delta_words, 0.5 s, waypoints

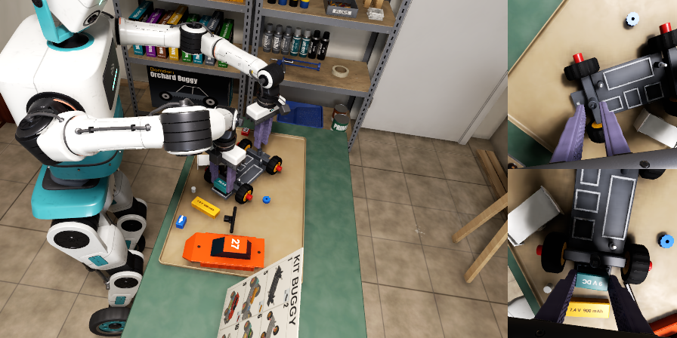R -22 836 734, 0 100 0, 80 0 -60, 51. L 99 796 895, 0 100 1, -73 1 -68, 23. Base. Camera 901, 7 72 69, 100 -9 0

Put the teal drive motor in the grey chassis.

R down 14 away 1 close 10 L down 38 near 1 B500500500
